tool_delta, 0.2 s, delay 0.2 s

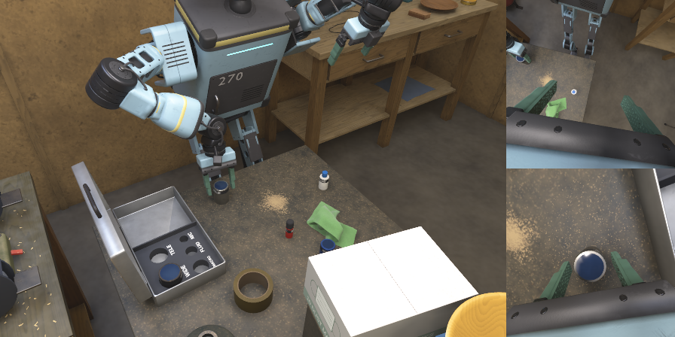R -105 877 941, 10 97 -23, -91 -1 -41, 68. L 261 486 1053, -22 91 36, 85 1 52, 110. Base. Camera 930, 0 65 76, 100 0 0

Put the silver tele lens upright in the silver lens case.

R500500500500500499490 L500500500 B500500500
